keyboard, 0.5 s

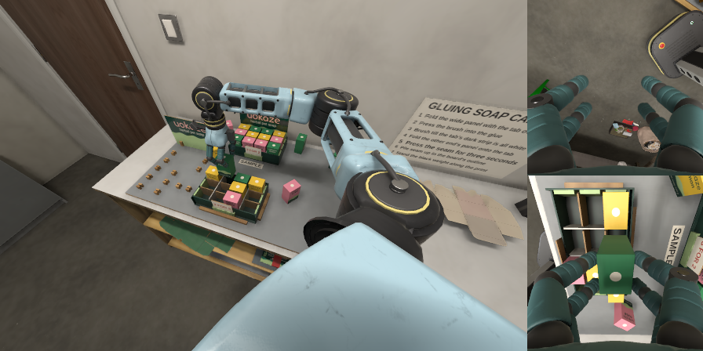R -137 429 436, 0 100 -1, 31 1 95, 34, tips 19 -24 130, 19 26 131, -19 25 131, -19 -25 131. L -522 374 -114, 1 100 1, 100 -1 10, 58, tips 18 37 131, 19 -37 131, -19 -37 131, -19 37 131. Base. Head -46 50. Camera 613, 0 77 64, 100 0 0

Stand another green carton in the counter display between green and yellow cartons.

R> a3 f32 w7 k7 l3 x15
